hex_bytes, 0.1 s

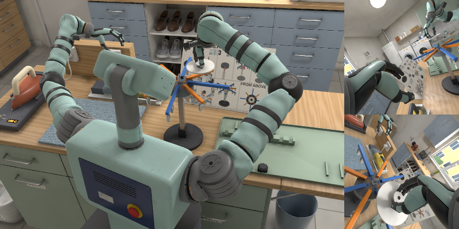R 57 618 1029, 1 100 -1, -18 1 98, 25, tips 13 20 104, 20 58 105, 5 59 105. L -283 664 1267, 49 84 -23, -87 43 -25, 48, tips 13 -9 104, 18 -70 105, 3 -70 105. Base. Camera 1879, -4 64 77, 100 7 0

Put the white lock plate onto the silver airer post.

8E68718297FD8097ABDDB800800800800800800800800800800800800800800800680800800800800800800800800800800800800
